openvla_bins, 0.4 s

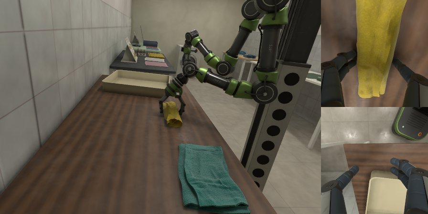R 197 -342 1585, -10 92 38, 16 39 -91, 72, tips 0 -45 145, 12 44 147, -12 44 146. L 57 21 1047, -10 92 37, -99 -6 -10, 84, tips 0 51 146, 12 -50 146, -12 -50 147. Base. Camera 1249, 10 -92 -37

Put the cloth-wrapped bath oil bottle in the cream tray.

128 128 128 128 128 128 147 128 128 128 128 128 128 128 128 128 128 129 129 128 128 128 150 128 122 128 128 136 128 128 134 129 128 128 128
